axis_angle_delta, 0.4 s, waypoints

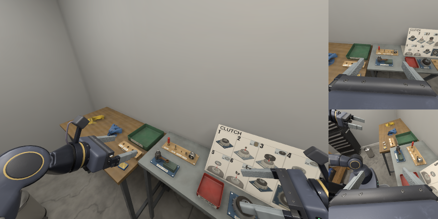R 308 -58 1226, -3 84 -54, 98 -8 -17, 110. L 216 326 1261, 87 -4 -49, -6 -100 -2, 110. Base. Camera 48 47 1554, 76 46 -46, 52 -86 0

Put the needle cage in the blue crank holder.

right position: 0.0 0.0 0.0
left position: 13.8 -3.0 0.0; rotation: 0.80 -0.13 -0.58 12.1
base: 0.0 0.0 0.0
